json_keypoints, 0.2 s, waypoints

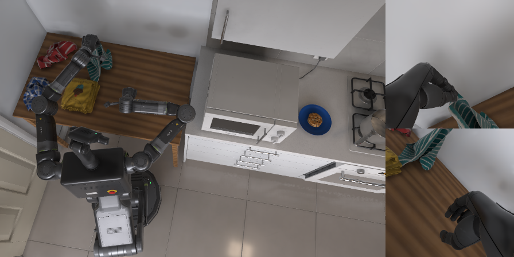R 456 -157 963, 9 0 -100, 100 -1 9, 27, tips 15 26 124, 21 68 125, 4 68 125, -13 68 122, -28 70 109. L 766 -12 1076, 48 -10 -87, -85 18 -49, 0, tips 15 -42 126, 21 -48 125, 6 -53 126, -12 -47 122, -28 -48 109. Base. Camera -274 -377 2441, 33 -8 -94, -11 -99 5
{"right": {"points": [445.2, -157.3, 1082.5, 432.7, -157.0, 960.9, 479.5, -157.6, 965.2], "thumb": [15.0, 25.9, 124.2], "index": [21.1, 67.7, 125.3], "middle": [4.2, 68.0, 125.0], "ring": [-12.6, 68.4, 121.5], "little": [-27.7, 70.3, 109.2]}, "left": {"points": [708.5, -0.3, 1180.6, 757.2, -10.6, 1071.0, 774.3, -14.3, 1080.7], "thumb": [15.5, -42.3, 125.7], "index": [21.5, -48.3, 125.0], "middle": [5.5, -53.3, 126.1], "ring": [-12.1, -47.1, 121.8], "little": [-27.8, -48.5, 109.3]}, "base": [0.0, 0.0, 0.000]}

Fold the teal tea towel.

{"right": {"points": [445.2, -157.3, 1082.4, 432.8, -156.9, 960.8, 479.4, -157.5, 965.0], "index": [21.2, 67.2, 126.2], "middle": [4.4, 67.5, 125.1], "ring": [-12.1, 68.8, 121.8], "little": [-27.2, 70.0, 108.8]}, "left": {"points": [691.9, -11.6, 1236.8, 748.0, -25.4, 1131.2, 764.3, -29.2, 1142.2], "thumb": [20.6, -85.2, 103.0], "index": [18.2, -26.7, 113.7], "middle": [5.1, -40.2, 119.6], "ring": [-12.0, -47.9, 121.8], "little": [-27.8, -49.2, 109.3]}, "base": [-0.6, 0.1, 0.000]}
